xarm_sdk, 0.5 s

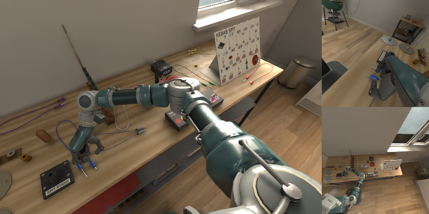R 441 69 46, -36 -10 -93, -23 97 -1, 15, tips 17 26 107, 17 68 108, 6 43 74, -10 41 66, -21 39 59. Base. Camera 121 -42 595, 56 -33 -76, -51 -86 0
arm.set_servo_cartesian([440.5, 69.3, 45.7, -179.3, -22.0, -167.1])
arm.set_gripper_position(131)
arm.move_thumb(16.5, 25.7, 106.9)
arm.move_index(17.4, 67.7, 108.1)
arm.move_middle(6.3, 43.3, 74.1)
arm.move_ring(-9.5, 40.5, 66.1)
arm.move_little(-21.0, 38.9, 59.2)
base.move(0.0, 0.0, 0.0)

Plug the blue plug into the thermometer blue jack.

arm.set_servo_cartesian([440.8, 82.2, 12.9, -179.4, -21.2, -168.4])
arm.set_gripper_position(132)
arm.move_thumb(16.5, 25.2, 106.4)
arm.move_index(17.4, 67.6, 108.1)
arm.move_middle(6.3, 43.4, 73.4)
arm.move_ring(-9.6, 40.6, 65.8)
arm.move_little(-21.4, 39.1, 58.3)
base.move(0.0, 0.1, 0.0)
